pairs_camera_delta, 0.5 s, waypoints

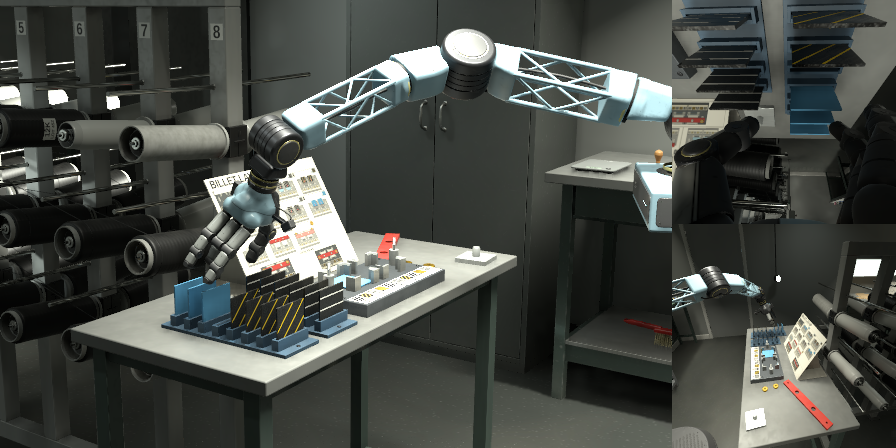R -204 71 2003, -32 83 46, -62 18 -76, 95, tips 0 -45 176, 30 107 170, 0 73 178, -30 107 170. Base. Camera 1509, 0 -98 -22

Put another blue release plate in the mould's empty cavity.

position x=-30 y=+84 z=-6 rotation rx=+3.2 ry=-5.2 rz=+4.1 grip=-1 thumb thumb_x=+0 thumb_y=+0 thumb_z=+0 index index_x=+0 index_y=+1 index_z=+0 middle middle_x=+0 middle_y=+0 middle_z=+0 ring ring_x=+0 ring_y=+1 ring_z=+0 | base forward=+0 left=+0 turn_left=+0.0
